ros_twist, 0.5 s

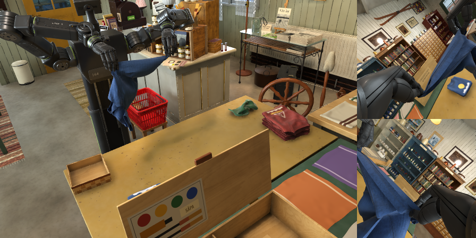R 500 -53 521, 38 9 -92, 89 23 39, 0, tips 14 33 104, 18 44 106, 3 40 106, -10 38 102, -23 40 92. L 500 191 522, 35 -17 -92, -83 40 -39, 0, tips 10 -41 102, 18 -39 104, 3 -43 106, -11 -38 102, -23 -40 92. Base. Camera 1544 -347 888, -75 41 -52, 51 85 -8

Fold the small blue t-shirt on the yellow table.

right_twist: {linear: {x: 0.004, y: 0.001, z: -0.031}, angular: {x: 0.06, y: -0.14, z: 0.17}}
right_gripper: {position: 0.000}
right_thumb: {thumb_x: 0.000, thumb_y: 0.000, thumb_z: 0.000}
right_index: {index_x: 0.000, index_y: -0.001, index_z: -0.002}
right_middle: {middle_x: 0.000, middle_y: 0.000, middle_z: 0.000}
right_ring: {ring_x: 0.000, ring_y: 0.000, ring_z: 0.000}
right_little: {little_x: 0.000, little_y: 0.000, little_z: 0.000}
left_twist: {linear: {x: 0.010, y: -0.009, z: 0.008}, angular: {x: 0.00, y: 0.00, z: 0.00}}
left_gripper: {position: 0.000}
left_thumb: {thumb_x: 0.000, thumb_y: 0.000, thumb_z: 0.000}
left_index: {index_x: 0.000, index_y: 0.000, index_z: 0.000}
left_middle: {middle_x: 0.000, middle_y: 0.000, middle_z: 0.000}
left_ring: {ring_x: 0.000, ring_y: 0.000, ring_z: 0.000}
left_little: {little_x: 0.000, little_y: 0.000, little_z: 0.000}
cmd_vel: {linear: {x: 0.000, y: 0.000}, angular: {z: 0.000}}
